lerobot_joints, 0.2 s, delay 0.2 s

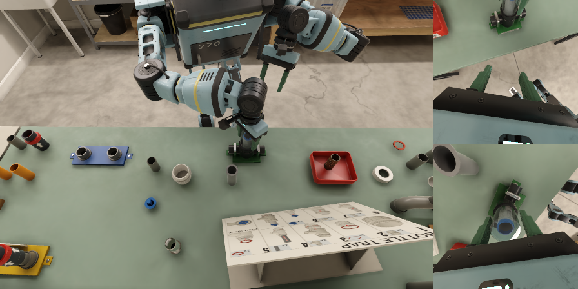R joints 123 10 -83 70 -92 97 -52, 587 -29 91, 0 0 -100, -92 -38 0, 59. L joints 105 37 -52 133 -101 100 41, 429 101 159, 31 -32 -90, -71 -70 0, 60. Torso joints 327. Base. Camera 980 -194 738, -53 8 -85, 23 97 -5
{"right_j1.pos": 122.8, "right_j2.pos": 9.8, "right_j3.pos": -83.3, "right_j4.pos": 70.5, "right_j5.pos": -92.0, "right_j6.pos": 96.6, "right_j7.pos": -51.9, "right_grip.pos": 54, "left_j1.pos": 104.8, "left_j2.pos": 37.3, "left_j3.pos": -52.1, "left_j4.pos": 133.1, "left_j5.pos": -101.5, "left_j6.pos": 100.1, "left_j7.pos": 40.9, "left_grip.pos": 54, "t1.pos": 326.7, "forward.pos": 0.0, "left.pos": 0.0, "turn_left.pos": 0.0}

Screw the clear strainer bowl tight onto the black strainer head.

{"right_j1.pos": 123.0, "right_j2.pos": 10.0, "right_j3.pos": -83.6, "right_j4.pos": 70.7, "right_j5.pos": -91.8, "right_j6.pos": 96.3, "right_j7.pos": -104.2, "right_grip.pos": 54, "left_j1.pos": 104.8, "left_j2.pos": 37.3, "left_j3.pos": -52.1, "left_j4.pos": 133.0, "left_j5.pos": -101.5, "left_j6.pos": 100.1, "left_j7.pos": 40.9, "left_grip.pos": 54, "t1.pos": 326.7, "forward.pos": 0.0, "left.pos": -0.1, "turn_left.pos": 0.0}
